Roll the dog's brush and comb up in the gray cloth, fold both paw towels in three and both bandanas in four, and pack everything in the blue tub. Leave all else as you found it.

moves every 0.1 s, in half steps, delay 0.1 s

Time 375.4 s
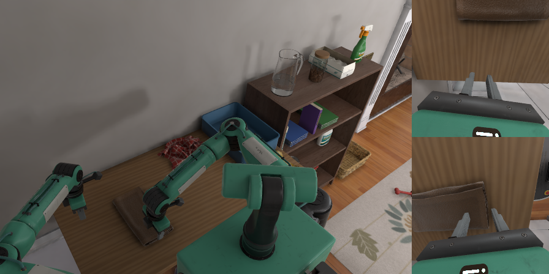C541 R464782433492599510562512422053e536702485 L396762436500600500547500412028e389690345

R504498502
hold
R503498499
hold
R503502499
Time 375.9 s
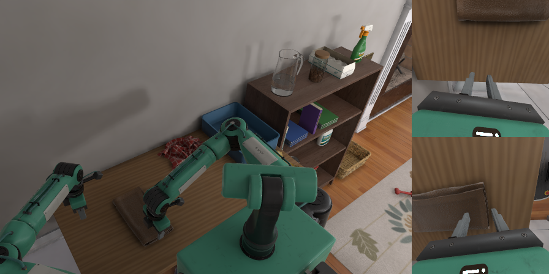C541 R465782433492599510562512422053e537702485 L396762437500600500547500412028e389690345

R503508499
R503514499e498504499
R502518501
R502518501
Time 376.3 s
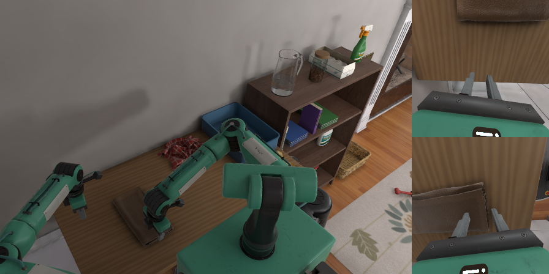C541 R465784433492599510562512422053e536702485 L396762437500600500547500412028e389690345

R501516498
R501512498
R503506499
hold
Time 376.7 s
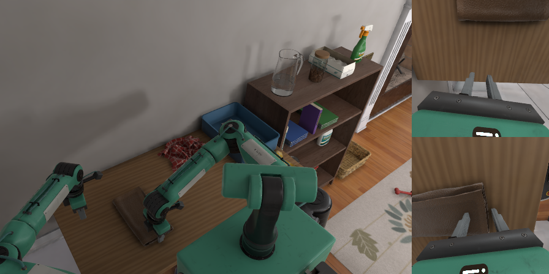C541 R464788433493599510562512422053e536704484 L396762437500600500547500412028e389690345

hold
R502500501
R502502501
R503504499
R503504499
